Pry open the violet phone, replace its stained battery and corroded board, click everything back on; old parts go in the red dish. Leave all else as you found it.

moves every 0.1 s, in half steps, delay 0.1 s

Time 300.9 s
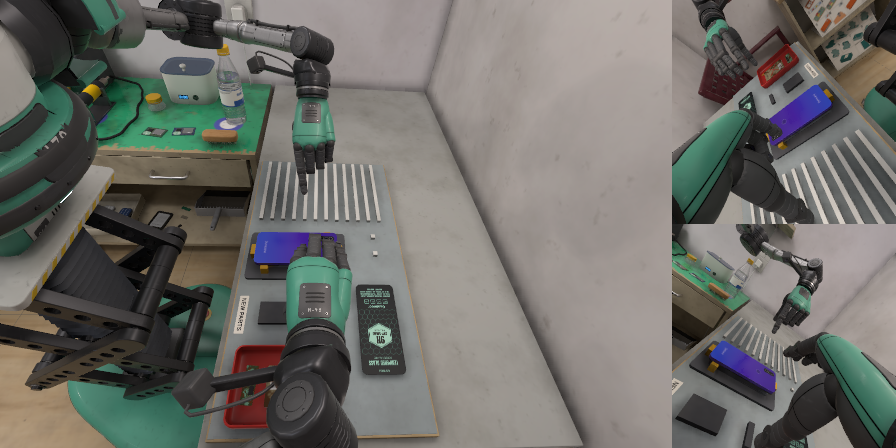C549 R497598309498587550497450587096t515488623i521602625m504606625r487607622l472604602e429583226 L491600377500600500496500600070t515512623i515398625m506457574r490460566l478461559e429562452

hold
hold
hold
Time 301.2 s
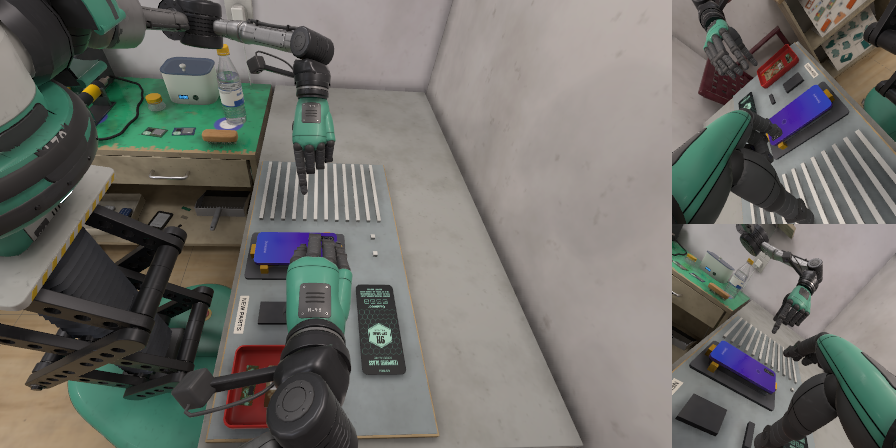C549 R497598309498587550497450587096t515488623i521602625m504606625r487607622l472604602e429583226 L491600377500600500496500600070t515512623i515398625m506457574r490460566l478461559e429562452

hold
hold
hold
hold
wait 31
done
